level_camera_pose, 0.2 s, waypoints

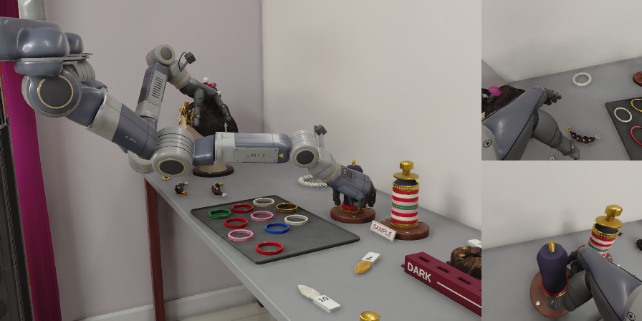R 279 406 1264, 14 83 55, 97 0 -25, 45, tips 15 5 125, 15 87 125, 6 43 71, -10 40 63, -22 40 57. L -93 227 1547, 22 94 -26, -75 0 -66, 96, tips 15 12 123, 21 -106 124, 4 -106 125, -13 -107 122, -28 -104 102. Base. Camera 1209, -1 22 97, 100 3 0
R570602566514583555597500475045t500500500i500500500m500500500r500500500l500500500 L477557637522594474425500434096t500500500i500500500m500500500r500500500l500500500 B500500500

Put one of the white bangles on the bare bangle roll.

R564600562514583555597500475045t500501500m500500502r500499501l500500501
